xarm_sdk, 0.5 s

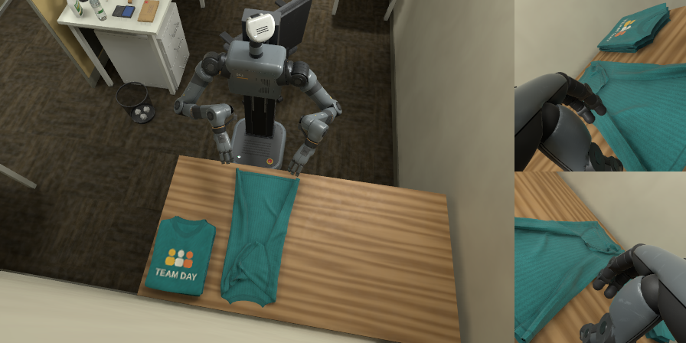R 498 -63 208, 15 7 -99, 90 40 16, 45, tips 17 16 123, 26 78 125, 6 78 125, -15 78 121. L 498 274 207, 15 -8 -99, -90 41 -17, 57, tips 17 -10 124, 27 -84 125, 6 -84 125, -16 -84 121. Base. Camera 1164 199 1557, -41 -7 -91, -17 99 0
right.set_servo_cartesian([498.1, -63.2, 207.8, 170.6, 0.0, 113.6])
right.set_gripper_position(401)
right.move_thumb(16.9, 16.2, 123.5)
right.move_index(26.4, 77.9, 124.9)
right.move_middle(5.6, 78.0, 124.6)
right.move_ring(-15.4, 78.3, 121.3)
left.set_servo_cartesian([498.4, 274.3, 206.7, -170.2, -0.6, -114.8])
left.set_gripper_position(507)
left.move_thumb(16.7, -10.0, 123.8)
left.move_index(26.9, -83.6, 124.7)
left.move_middle(5.6, -83.9, 124.7)
left.move_ring(-15.9, -84.2, 121.1)
base.move(0.0, 0.0, 0.0)

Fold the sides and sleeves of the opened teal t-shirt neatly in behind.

right.set_servo_cartesian([499.8, -52.5, 180.5, 172.8, -0.1, 127.0])
right.set_gripper_position(553)
right.move_thumb(17.0, 7.1, 123.4)
right.move_index(27.1, 85.8, 124.8)
right.move_middle(5.6, 86.3, 124.5)
right.move_ring(-16.0, 86.6, 121.2)
left.set_servo_cartesian([499.8, 282.3, 179.2, -172.5, -0.7, -127.8])
left.set_gripper_position(549)
left.move_thumb(16.7, -7.4, 123.7)
left.move_index(27.6, -85.6, 124.7)
left.move_middle(5.6, -86.0, 124.7)
left.move_ring(-16.6, -86.7, 121.0)
